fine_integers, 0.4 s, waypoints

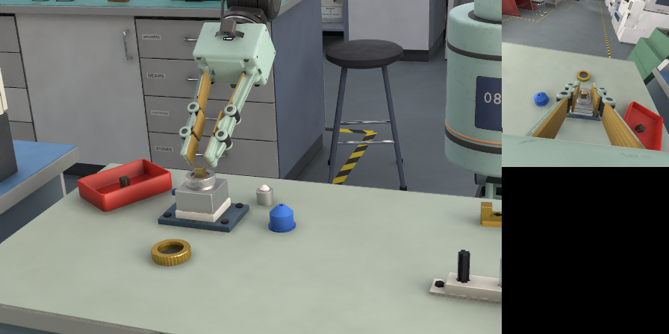R 758 -418 117, 81 1 -59, 1 -100 0, 30. Camera 1909 165 608, -85 -37 -38, -37 93 -6
75817,-41818,11728,-27959,-137,-14286,2956

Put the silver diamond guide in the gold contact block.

70928,-37197,13853,-27734,2800,-14642,4655
